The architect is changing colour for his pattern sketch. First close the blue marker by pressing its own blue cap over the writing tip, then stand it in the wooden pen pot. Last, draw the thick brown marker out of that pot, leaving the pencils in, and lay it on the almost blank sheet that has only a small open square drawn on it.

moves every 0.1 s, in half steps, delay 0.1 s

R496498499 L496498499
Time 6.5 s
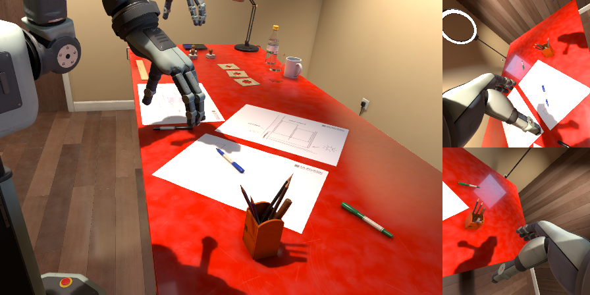C530 R482547366501600500587499451081t513490603i518589604m503590605r489590602e392500364 L473531470499600500413499549081t513510603i518411604m503411605r489410602e403481447

Lm500501500
Li498500500m500516499r500509501
Li496500500m500537488r500536496
Li496500500m501548468r502554473
Li497500500m502537463r502545457
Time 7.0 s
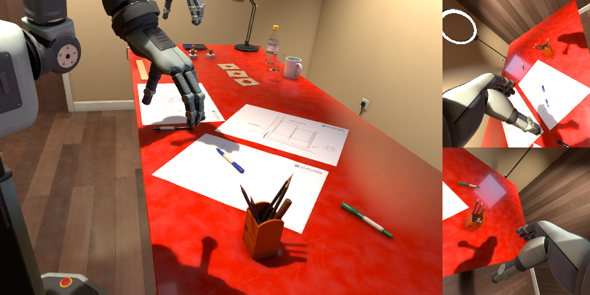C530 R482547366501600500587499451081t513490603i518589604m503590605r489590602e392500364 L473531470499600500413499550074t513510603i515411604m503437600r489432602e403481447

Lm502517472r502523461
hold
Lm500502494r500501493
Lm500500496r500500496
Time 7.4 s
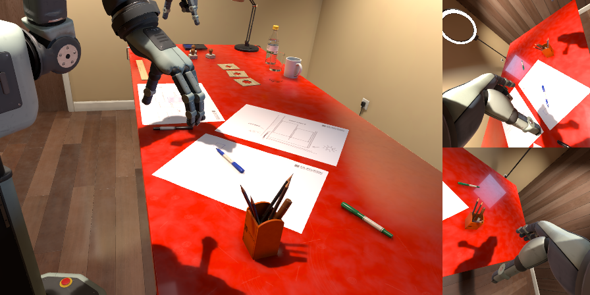C530 R482547366501600500587499451081t513490603i518589604m503590605r489590602e392500364 L473531470499600500413499550061t513511603i513411604m505463566r491467559e403481447

Rm500499500 Lr500499497
Ri498500500m500484499r500491501
Ri496500500m500463488r500464495 Lm500500499
Ri496500500m501452468r502446473
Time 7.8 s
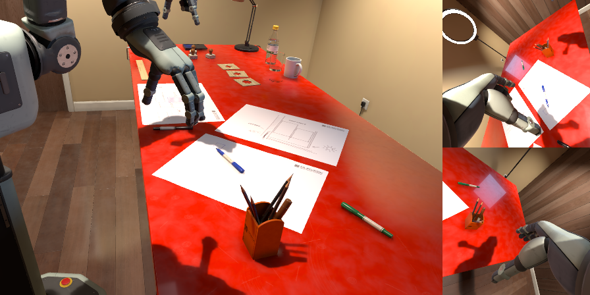C530 R482547366501600500587499451079t513490603i516589604m503573604r489578603e392500364 L473531470499600500413499550061t513511603i513411604m505463563r491466556e403481447

Ri497500500m502463463r502455456
Rm502483472r502478459
Rr501496477
Rm500498494
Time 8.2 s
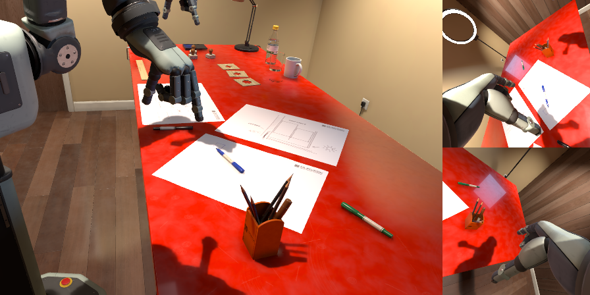C530 R482547366501600500587499451061t513490603i513589604m505537568r491533560e392500364 L473531470499600500413499550061t513511603i513411604m505463562r491466556e403481447

Rm500500496r500500497
Rt500503501i500497501 L501506499501506499500t500496501i500503501
Rt500507501i500493501 L507520496500518497500t500493501i500507501
Rt500510501i500490501m500500499 L515538493499532496500t500490501i500510501
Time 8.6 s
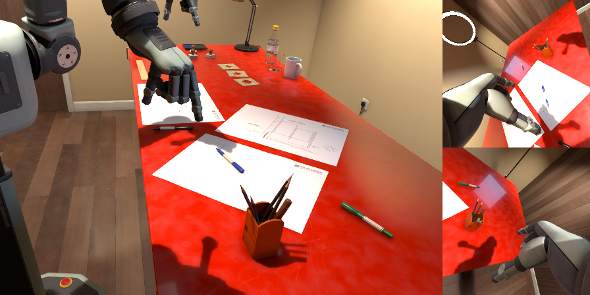C530 R482547365501600500587499451057t513492604i513586605m505537563r491533555e392500364 L474534469500600500416500555056t513507604i513414605m505463562r491466556e405481448

Rt500511500i500490500 L524554493500546494500t500489500i500510500e540502551
Rt500511500i500490500 L531566491501556493500t500489500i500510500e552508562
Rt500511500i500490500 L532570490500562492500t500489500i500510500e560516567
Rt500511500i500489500 L532570487500562492500t500489500i500511500e567526569
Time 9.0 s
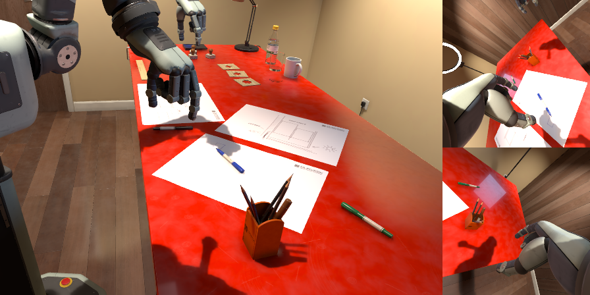C530 R482547366501600500587499451037t513505604i513573605m505537562r491533555e392500364 L481548468505600499445504584036t513494604i513427605m505463562r491466556e416483461

Rt500511500i500489500 L531570488500562492500t500488500i500511500e566532567
Rt500510500 L531572488500562492500t500499500i500502500r500500499e569542567
L532570490500562492500t501485498i501515498m500500499r500500498e569550564
Rt500501500i500496500 L532570490500562492500t500502500i500501500m499500500r500500499e571560556
